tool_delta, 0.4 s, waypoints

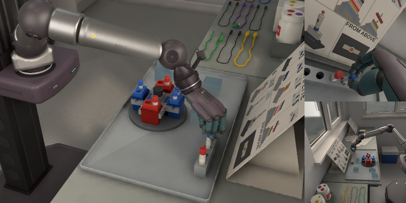R 150 685 823, 0 100 0, 82 0 -58, 9, tips 15 35 125, 24 59 125, 6 59 125, -10 40 66, -21 39 60. Base. Camera 778, 0 58 82, 100 1 0

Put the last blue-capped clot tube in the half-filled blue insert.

R504478419499500500491t501511496i499495499m500495497r500500495l501501496 B500500500
